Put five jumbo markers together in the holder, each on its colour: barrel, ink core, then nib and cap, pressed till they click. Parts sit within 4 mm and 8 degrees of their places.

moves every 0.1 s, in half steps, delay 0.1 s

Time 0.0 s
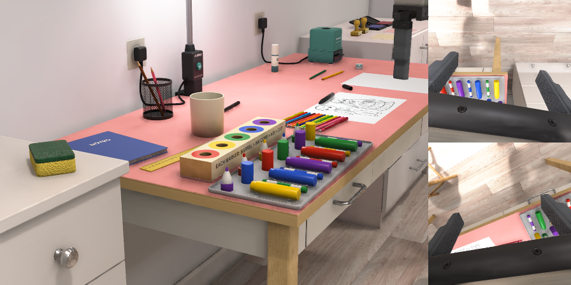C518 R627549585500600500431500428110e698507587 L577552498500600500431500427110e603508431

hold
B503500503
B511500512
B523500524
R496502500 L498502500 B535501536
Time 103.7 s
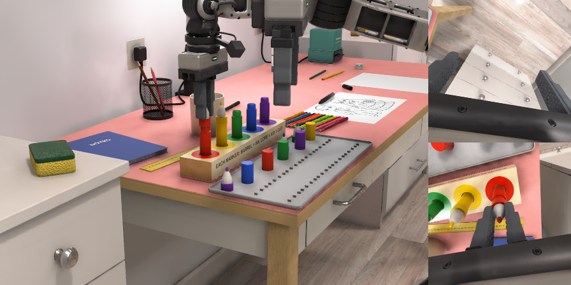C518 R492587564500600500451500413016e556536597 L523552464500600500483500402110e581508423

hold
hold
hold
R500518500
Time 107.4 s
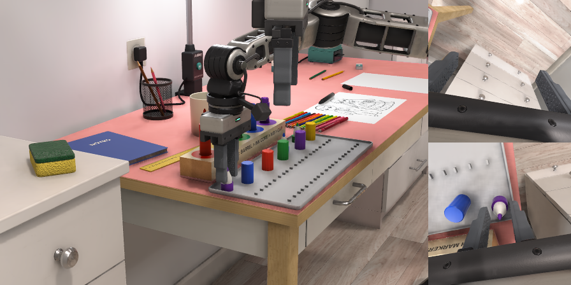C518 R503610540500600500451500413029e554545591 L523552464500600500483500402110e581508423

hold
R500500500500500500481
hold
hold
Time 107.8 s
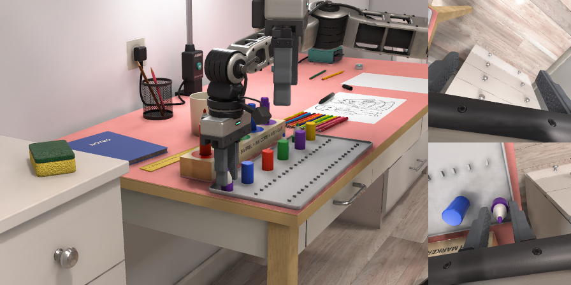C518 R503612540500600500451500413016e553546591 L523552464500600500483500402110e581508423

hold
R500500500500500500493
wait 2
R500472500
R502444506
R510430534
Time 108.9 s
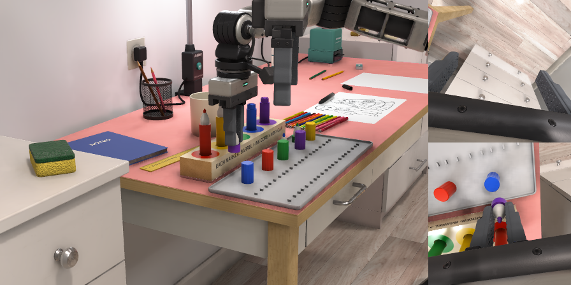C518 R507596555500600500451500413017e558537603 L523552464500600500483500402110e581508423

R532476604
R532474604
R532474606
R532474606
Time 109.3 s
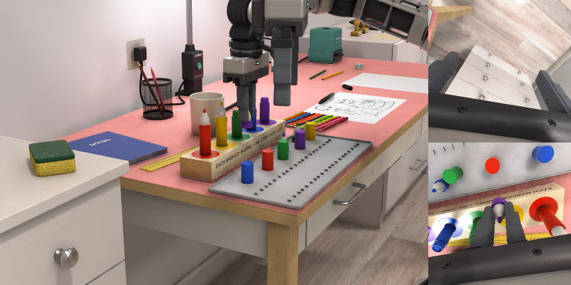C518 R514590577500600500451500413016e567533622 L523552464500600500483500402110e581508423

R532474604
R532474604e563494559
R532474604
R532474604
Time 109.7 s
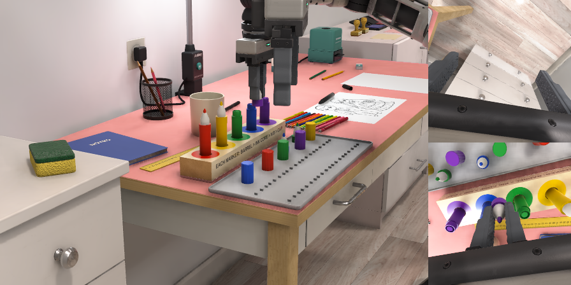C518 R521584600500600500451500413016e580532637 L523552464500600500483500402110e581508423

R530478603
R519492585
R505506562
R500510534
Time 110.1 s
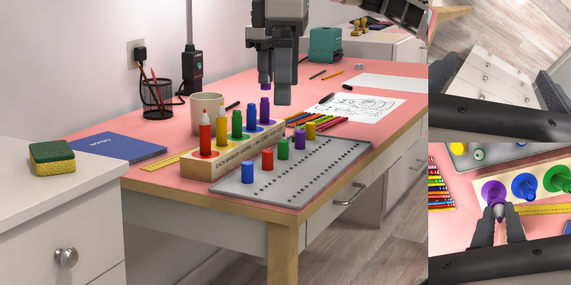C518 R526581619500600500451500413016e592534646 L523552464500600500483500402110e581508423

hold
hold
hold
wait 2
R498514500
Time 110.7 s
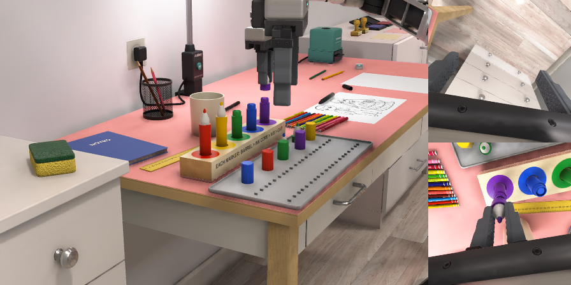C518 R526582622500600500451500413016e593535647 L523552464500600500483500402110e581508423

R498528500498500500500
R498526500
R500514500
R500510500
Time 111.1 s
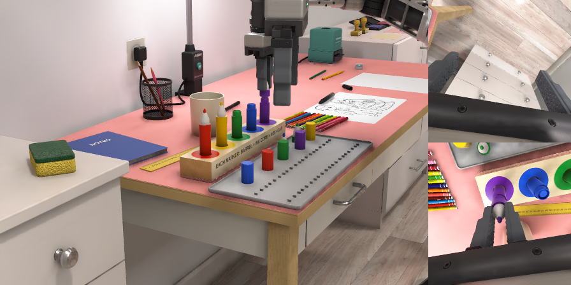C518 R525586622500600499451499413016e593537647 L523552464500600500483500402110e581508423

R500512500
R500508500
hold
hold
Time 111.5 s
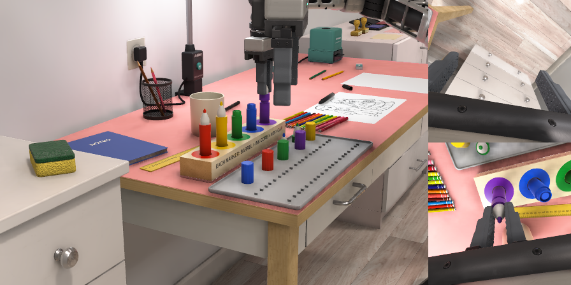C518 R525588622500600499451500413016e593538647 L523552464500600500483500402110e581508423

R500518500e504500502
R500534500e502504502
R500534500
R500542502500500500500
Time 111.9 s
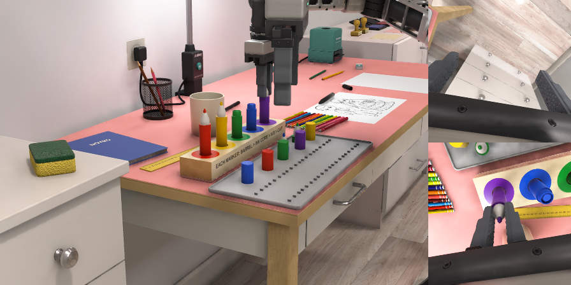C518 R525590622500600499451499413016e593537647 L523552464500600500483500402110e581508423

hold
hold
hold
hold
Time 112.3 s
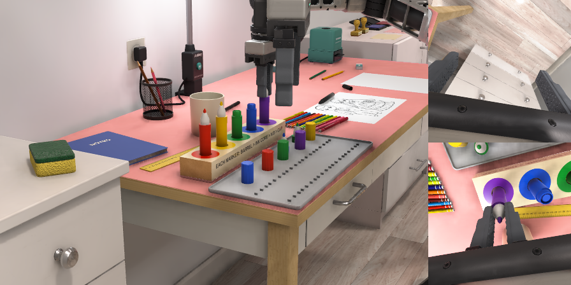C518 R525590622499600500451499413016e593538648 L523552464500600500483500402110e581508423

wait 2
R500522502498500498504
R502504502498500498513
R502500502
R504498500
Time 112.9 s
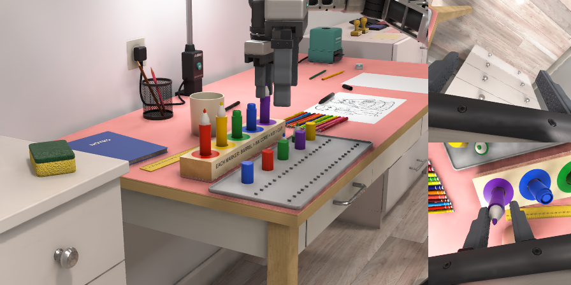C518 R525590622500600499451499413029e593538648 L523552464500600500483500402110e581509423

R516496491500494500500
R529494482500486500500
R545502478500478500500
R555520477502472500500
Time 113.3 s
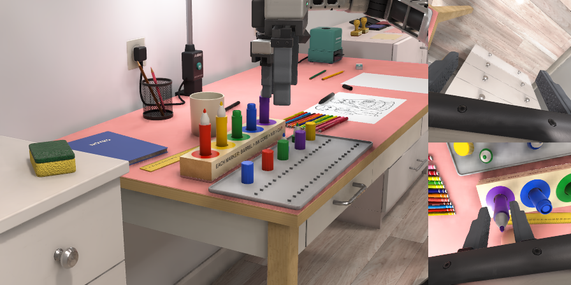C518 R529589620500600499455499411029e595538649 L523552464500600500483500402110e581508423

R555540479502470500500
R551554483500470500500
R541552488500476500500
R530540492500482498500
